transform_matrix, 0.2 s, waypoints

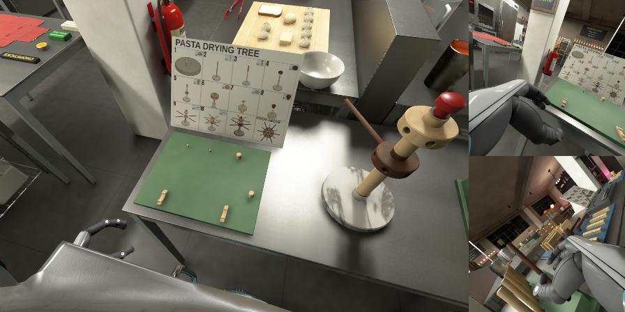R 369 -627 118, 89 45 -4, 45 -89 -1, 14, tips 18 27 107, 17 67 108, 6 44 74. L 202 324 61, 60 -62 -50, -71 -70 1, 54, tips 15 -12 124, 21 -81 125, 4 -81 125. Base. Camera 113 19 635, 56 16 -81, 27 -96 0
right matrix: 0.043 0.446 0.894 0.369 0.013 -0.895 0.446 -0.627 0.999 -0.008 -0.044 0.118; gripper: 0.014; thumb: 0.018 0.027 0.107; index: 0.017 0.067 0.108; middle: 0.006 0.044 0.074
left matrix: 0.356 -0.713 0.604 0.202 -0.352 -0.702 -0.619 0.324 0.865 0.008 -0.501 0.061; gripper: 0.054; thumb: 0.015 -0.012 0.124; index: 0.021 -0.081 0.125; middle: 0.004 -0.081 0.125
base: 0.000 0.000 0.000

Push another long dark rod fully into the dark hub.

right matrix: 0.009 0.438 0.899 0.394 0.003 -0.899 0.438 -0.637 1.000 -0.001 -0.010 0.120
left matrix: 0.356 -0.712 0.605 0.202 -0.352 -0.702 -0.619 0.324 0.865 0.008 -0.501 0.061; thumb: 0.016 -0.012 0.124
